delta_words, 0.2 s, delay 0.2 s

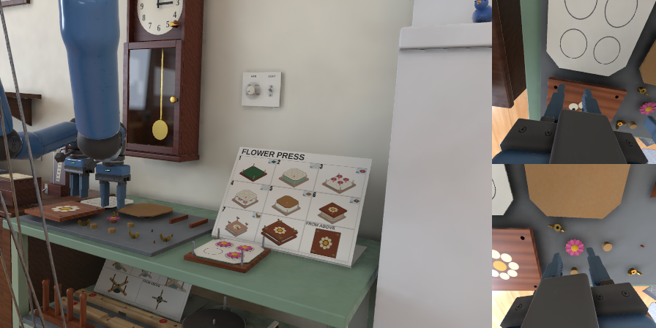R -402 291 1225, 0 100 0, 95 0 -30, 47. L -559 292 1352, 0 100 0, 87 0 -49, 35. Base. Camera 1105, 1 12 99, 100 -5 0

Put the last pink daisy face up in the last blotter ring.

R down 3 tipaway 0 L right 0 B500500500
